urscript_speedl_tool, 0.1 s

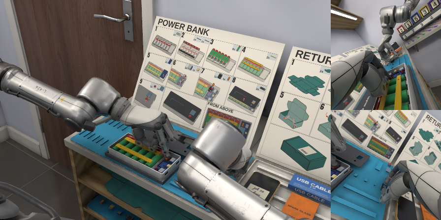R 134 580 613, -8 99 10, 62 -3 78, 6, tips 17 34 123, 18 66 124, 7 47 78, -11 44 69. L -1 567 693, 47 86 -18, -80 51 31, 0, tips 22 -47 87, 18 -53 135, 6 -47 80, -11 -43 72. Base. Camera 604, 0 53 85, 100 0 0

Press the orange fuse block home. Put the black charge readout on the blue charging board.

speedl(in_tool([0.000, 0.000, 0.000, 0.00, 0.00, 0.00]), a=5) # right
rq_move(255) # right
set_thumb([0.000, 0.000, 0.000]) # right
set_index([0.000, 0.000, 0.000]) # right
set_middle([0.001, 0.001, -0.018]) # right
set_ring([0.000, 0.001, -0.017]) # right
speedl(in_tool([-0.001, -0.006, -0.006, 0.00, 0.00, 0.00]), a=5) # left
rq_move(255) # left
set_thumb([0.000, 0.000, 0.000]) # left
set_index([-0.006, 0.010, 0.000]) # left
set_middle([0.000, 0.000, 0.000]) # left
set_ring([0.000, 0.000, 0.000]) # left
set_base([0.000, 0.000, 0.00])
